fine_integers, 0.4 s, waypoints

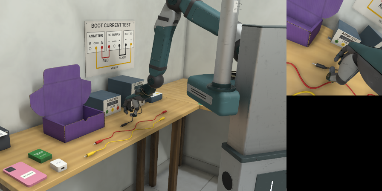R 453 335 45, -7 21 -97, 93 36 1, 11, tips 17 28 106, 17 66 108, 6 44 74. Base. Camera -821 677 544, 91 -29 -28, -30 -95 3
45289,33471,4542,-16688,-24377,-2009,1107,1736,2849,10629,1736,6555,10800,637,4357,7388,0,0,0

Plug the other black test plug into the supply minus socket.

44089,34850,2797,-16167,-24728,-1766,1148,1739,2842,10630,1727,6528,10797,635,4366,7409,-2,0,-1
